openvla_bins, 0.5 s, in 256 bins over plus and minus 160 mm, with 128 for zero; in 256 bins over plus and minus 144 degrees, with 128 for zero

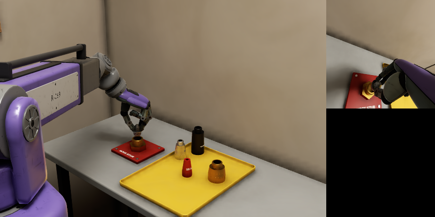R -79 51 1413, 1 92 39, 96 -12 25, 12, tips 15 33 122, 23 61 122, 6 60 123, -8 29 65, -17 31 57. Base. Camera 1483, -1 -92 -39

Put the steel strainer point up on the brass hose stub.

129 137 132 128 128 128 0 128 128 128 128 128 128 128 128 128 128 128 128 128 128 128 128 128 128
